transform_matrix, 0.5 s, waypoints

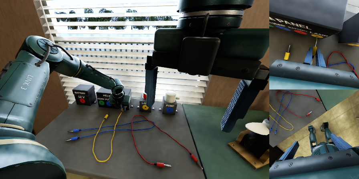R 284 49 370, 0 0 -100, 0 -100 0, 110. L 564 391 48, 34 12 -93, 34 -94 0, 12. Base. Camera 108 45 490, 77 44 -47, 50 -87 0
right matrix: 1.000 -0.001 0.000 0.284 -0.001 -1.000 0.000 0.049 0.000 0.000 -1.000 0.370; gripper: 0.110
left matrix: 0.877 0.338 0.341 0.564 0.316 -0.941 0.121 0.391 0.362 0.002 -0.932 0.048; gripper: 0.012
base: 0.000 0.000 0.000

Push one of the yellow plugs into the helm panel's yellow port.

left matrix: 0.877 0.339 0.341 0.575 0.316 -0.941 0.121 0.396 0.361 0.002 -0.932 0.048; gripper: 0.000
